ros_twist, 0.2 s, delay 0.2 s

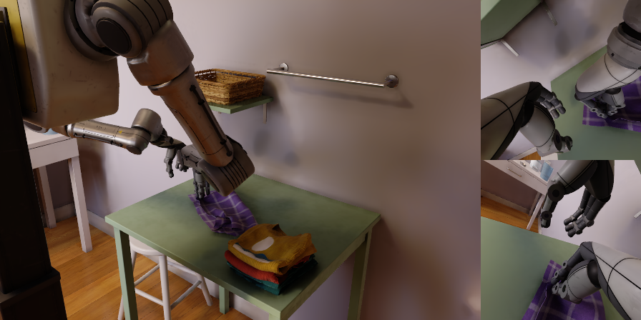R 551 95 32, 2 3 -100, 53 85 4, 0, tips 17 41 135, 26 53 135, 7 53 136, -11 51 132. L 526 181 105, 4 1 -100, -99 -14 -4, 44, tips 14 -21 134, 24 -81 136, 6 -81 135, -11 -81 131. Base. Camera -352 -831 662, 72 59 -36, 64 -77 0

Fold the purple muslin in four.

right_twist: {linear: {x: 0.006, y: 0.005, z: -0.027}, angular: {x: 0.00, y: 0.00, z: 0.00}}
right_gripper: {position: 0.000}
right_thumb: {thumb_x: 0.000, thumb_y: 0.000, thumb_z: 0.000}
right_index: {index_x: 0.000, index_y: 0.000, index_z: 0.000}
right_middle: {middle_x: 0.000, middle_y: 0.000, middle_z: 0.000}
right_ring: {ring_x: 0.000, ring_y: 0.000, ring_z: 0.000}
left_twist: {linear: {x: -0.026, y: 0.034, z: 0.005}, angular: {x: -0.01, y: 0.00, z: 0.18}}
left_gripper: {position: 0.044}
left_thumb: {thumb_x: 0.000, thumb_y: 0.000, thumb_z: 0.000}
left_index: {index_x: 0.000, index_y: 0.000, index_z: 0.000}
left_middle: {middle_x: 0.000, middle_y: 0.000, middle_z: 0.000}
left_ring: {ring_x: 0.000, ring_y: 0.000, ring_z: 0.000}
cmd_vel: {linear: {x: 0.000, y: 0.000}, angular: {z: 0.00}}
